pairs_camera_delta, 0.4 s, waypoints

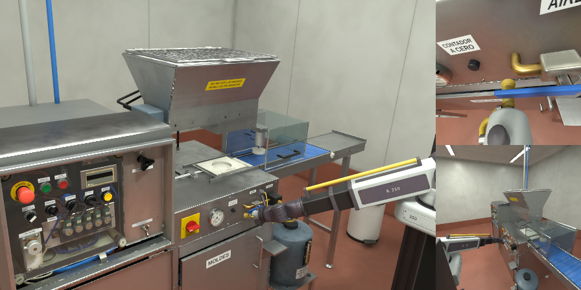R 124 314 1737, -67 19 72, 69 -20 70, 40. Camera 1662, 5 -94 -32

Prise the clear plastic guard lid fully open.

position x=+40 y=+2 z=-31 rotation rx=-1.2 ry=+0.9 rz=-1.3
